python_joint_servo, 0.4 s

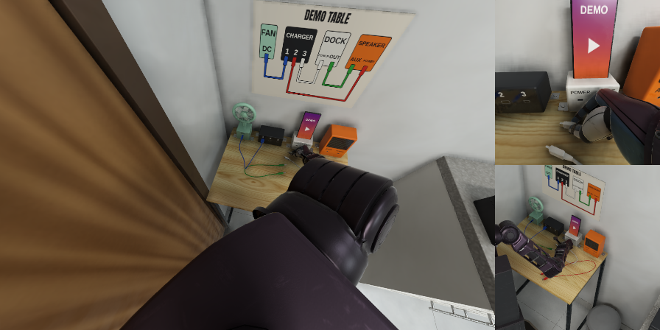R joints -29 32 24 75 -150 14 -109, 288 -532 862, 62 17 -77, 23 -97 -4, 0, tips 11 33 104, 14 47 105, 6 37 54, -8 33 50, -17 33 45. Torso joints 855. Base. Head -42 60. Camera 98 -48 1559, 37 -33 -87, -67 -74 0
arm.servo_j([-0.513, 0.554, 0.417, 1.314, -2.615, 0.238, -1.897])
arm.gripper.move(0.000)
arm.move_thumb(0.011, 0.033, 0.104)
arm.move_index(0.014, 0.047, 0.105)
arm.move_middle(0.006, 0.037, 0.054)
arm.move_ring(-0.008, 0.033, 0.050)
arm.move_little(-0.017, 0.033, 0.045)
torso.move(0.855)
base.move(0.000, 0.000, 0.000)
head.move(-0.741, 1.052)

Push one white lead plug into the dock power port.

arm.servo_j([-0.542, 0.552, 0.445, 1.369, -2.605, 0.268, -1.881])
arm.move_thumb(0.016, 0.055, 0.094)
arm.move_index(0.018, 0.024, 0.094)
arm.move_middle(0.006, 0.038, 0.053)
arm.move_ring(-0.009, 0.035, 0.048)
arm.move_little(-0.017, 0.034, 0.044)
head.move(-0.739, 1.051)
